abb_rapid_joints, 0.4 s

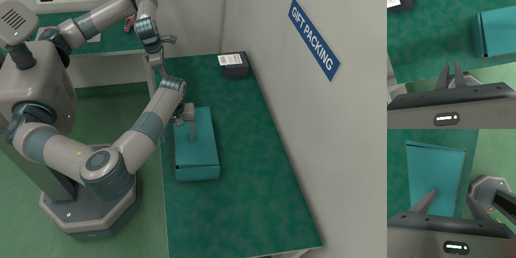R joints 118 42 -108 111 -72 83 -24, 557 -213 116, 2 0 -100, -100 3 -2, 97. L joints 103 28 -81 117 94 -98 87, 538 76 152, 23 -1 -97, -4 -100 0, 15. Torso joints 539. Base. Camera 542 -828 977, 7 60 -80, 99 -12 0
T_ROB_R: MoveAbsJ [117.6,41.8,-108.2,110.7,-71.8,83.5,-23.8], vmax, fine, tool0;
T_ROB_R: g_MoveTo 96.6;
T_ROB_L: MoveAbsJ [103.4,27.7,-80.9,117.1,94.2,-97.8,87.3], vmax, fine, tool0;
T_ROB_L: g_MoveTo 15.1;
Set_torso [538.7];
Set_base [0.0,0.0,0.0];

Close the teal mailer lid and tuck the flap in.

T_ROB_R: MoveAbsJ [116.4,41.8,-109.9,111.2,-72.5,81.6,-23.8], vmax, fine, tool0;
T_ROB_R: g_MoveTo 96.1;
T_ROB_L: MoveAbsJ [103.3,27.7,-81.0,117.1,94.1,-97.7,87.2], vmax, fine, tool0;
Set_torso [539.5];
